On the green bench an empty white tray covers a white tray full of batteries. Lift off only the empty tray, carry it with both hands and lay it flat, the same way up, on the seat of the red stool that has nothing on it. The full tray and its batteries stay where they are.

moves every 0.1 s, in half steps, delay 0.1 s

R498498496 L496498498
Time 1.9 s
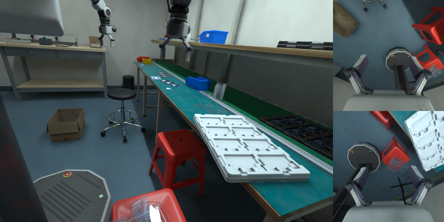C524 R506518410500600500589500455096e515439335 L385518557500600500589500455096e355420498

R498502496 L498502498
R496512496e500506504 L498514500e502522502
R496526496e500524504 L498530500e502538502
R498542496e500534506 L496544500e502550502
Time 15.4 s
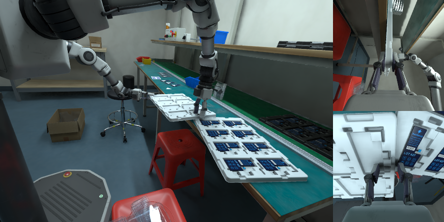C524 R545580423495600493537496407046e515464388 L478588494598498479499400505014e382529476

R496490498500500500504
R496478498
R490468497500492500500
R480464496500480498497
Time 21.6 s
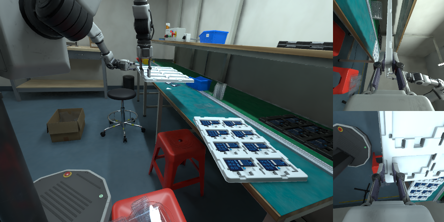C524 R468537443507600502595492530019e450412413 L446541520596501474501400500014e371477497

R435450464500496502500 L427446466500498500500
R443456463500496502500 L435454464
R451464466498496502500 L443462467500500498500
R458470472498496500500 L452468472500500498500
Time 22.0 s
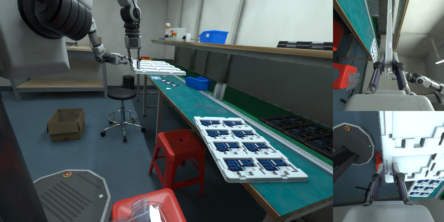C524 R458530437507600503594493532019e429406408 L435533514597501475501400500014e366462496

R468478477 L462474479
R475484482 L471480484
hold
L494494496
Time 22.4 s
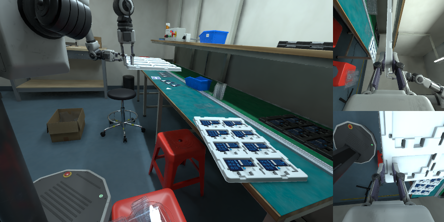C524 R453526434507600503594492533019e418405405 L429530511597500476500400500014e363457496

hold
R498500498 L498498500
R496500498500498500500
hold
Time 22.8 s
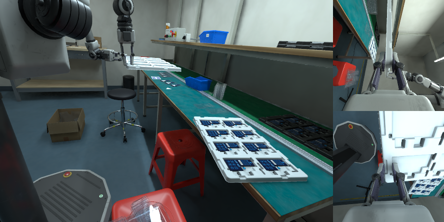C524 R453526434507600503594493533019e418405405 L429530511597500475500400500014e362457496

hold
hold
L500500498500500500500
R500504496 L500504498
R498512496e504514504 L498510498e500518502
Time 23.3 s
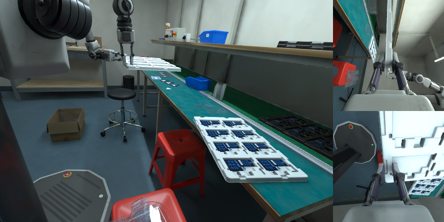C524 R453527434507600503594493533019e419405405 L429530511597500475500400500014e363457496

R498520498e502524502 L498518500e498526502
R498526498e500532500 L498526500e498534502
R498532498e502536502 L498530500e500538502
R498540496e502542504 L498538498e500546502
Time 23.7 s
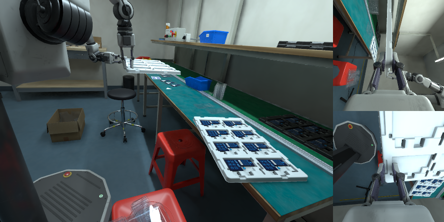C524 R453533434507600503594493533019e419411405 L429536511597500476501400500014e362462496

R498546498e503548506 L500544500e500550502
R498550498e505550510 L500550500e502558504
R498552498e505552514 L498552500e501558506
R498548496e503548510 L498546498e500552504
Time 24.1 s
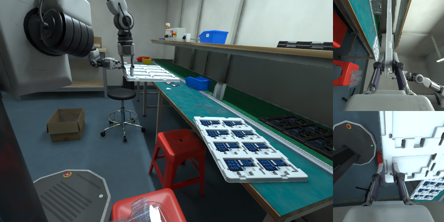C524 R453542434506600503594493533019e419420406 L429546511597500475500400500014e363473497

R498544496e503546506 L498544498e500550502
R498542496e502546504 L498540498e500548502
R498542498e502546504 L498542500e500548502
R498544498e502546504 L498542500e500548502
